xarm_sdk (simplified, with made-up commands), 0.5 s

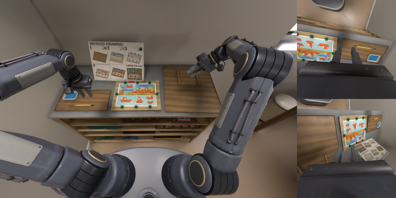R 559 -246 271, -1 64 -76, -1 76 64, 28. L 411 322 261, 1 1 -100, -10 100 0, 28. Base. Head 0 56. Camera 44 0 767, 56 0 -83, 0 -100 0
right.set_servo_cartesian([559.1, -245.5, 271.3, 139.9, -0.1, -179.5])
right.set_gripper_position(214)
left.set_servo_cartesian([411.2, 322.4, 260.7, 179.7, 0.5, -174.4])
left.set_gripper_position(218)
base.move(0.0, 0.0, 0.0)
head.move(0.0, 55.9)

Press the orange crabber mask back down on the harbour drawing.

right.set_servo_cartesian([559.7, -245.5, 270.9, 140.0, -0.1, -179.5])
left.set_servo_cartesian([396.9, 330.4, 272.2, 180.2, -0.1, -179.9])
head.move(0.1, 55.9)
